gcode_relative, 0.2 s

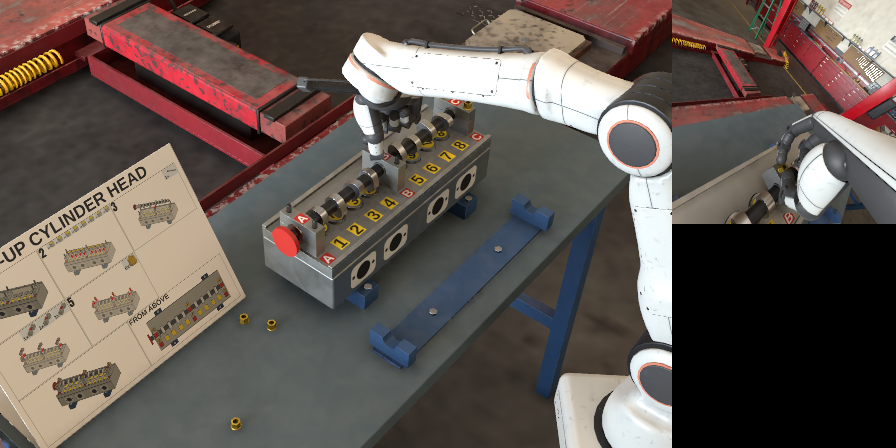R 499 -446 187, 0 0 -100, -12 -99 0, 0, tips 14 53 155, 35 76 156, 9 63 100, -14 60 89, -31 58 80. Base. Camera 478 805 1178, 5 -73 -68, -100 -7 0

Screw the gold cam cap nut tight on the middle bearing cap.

M100 (thumb) 3.3 -1.0 -0.2
M100 (index) -0.2 1.3 -0.6
